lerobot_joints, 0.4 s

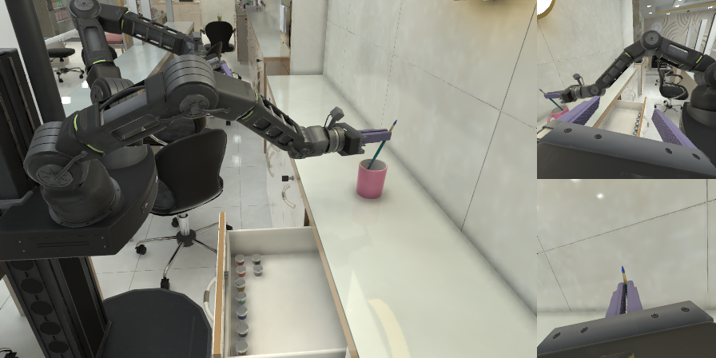R joints -5 57 10 83 -2 -41 153, 824 4 388, 96 26 -6, 26 -97 0, 7. L joints -41 -35 -59 137 30 60 57, 355 146 484, 29 -92 -26, -94 -21 -28, 110. Torso joints 581. Camera 423 -900 779, 8 87 -50, 100 -9 0
{"right_j1.pos": -4.8, "right_j2.pos": 57.1, "right_j3.pos": 10.5, "right_j4.pos": 82.9, "right_j5.pos": -2.1, "right_j6.pos": -41.2, "right_j7.pos": 152.9, "right_grip.pos": 6, "left_j1.pos": -40.9, "left_j2.pos": -35.4, "left_j3.pos": -58.6, "left_j4.pos": 136.8, "left_j5.pos": 30.0, "left_j6.pos": 59.7, "left_j7.pos": 57.5, "left_grip.pos": 100, "t1.pos": 581.2}

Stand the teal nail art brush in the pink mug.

{"right_j1.pos": -2.2, "right_j2.pos": 63.9, "right_j3.pos": 11.5, "right_j4.pos": 80.4, "right_j5.pos": -5.9, "right_j6.pos": -44.9, "right_j7.pos": 153.5, "right_grip.pos": 1, "left_j1.pos": -40.9, "left_j2.pos": -35.4, "left_j3.pos": -58.6, "left_j4.pos": 136.9, "left_j5.pos": 30.0, "left_j6.pos": 59.7, "left_j7.pos": 57.4, "left_grip.pos": 100, "t1.pos": 581.3}
